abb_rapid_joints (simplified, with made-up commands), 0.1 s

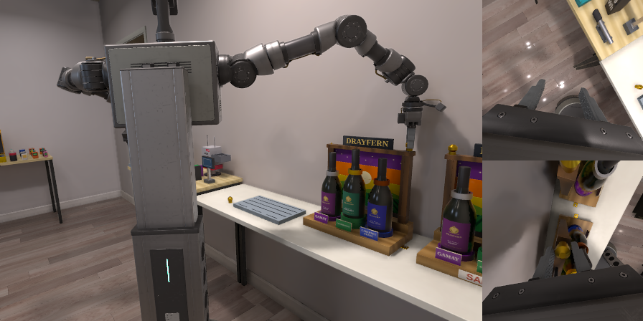R joints 22 113 -97 65 -22 45 6, 33 -864 371, 1 0 -100, -91 41 -1, 33. L joints 96 46 -117 118 -59 -25 -27, 513 297 309, 34 -3 -94, -9 -100 0, 66. Torso joints 911. Base. Camera -1029 -250 542, 98 0 -19, 0 -100 -4
T_ROB_R: MoveAbsJ [22.0,113.1,-97.0,65.5,-21.6,44.6,6.0], v10, fine, tool0;
T_ROB_R: g_MoveTo 33.5;
T_ROB_L: MoveAbsJ [95.6,45.7,-116.7,117.9,-59.0,-24.9,-27.5], v10, fine, tool0;
T_ROB_L: g_MoveTo 66.0;
Set_torso [911.3];
Set_base [0.0,0.0,0.0];

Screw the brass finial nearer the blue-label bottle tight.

T_ROB_R: MoveAbsJ [23.4,113.1,-96.8,65.3,-23.7,44.2,10.3], v60, fine, tool0;
T_ROB_R: g_MoveTo 25.5;
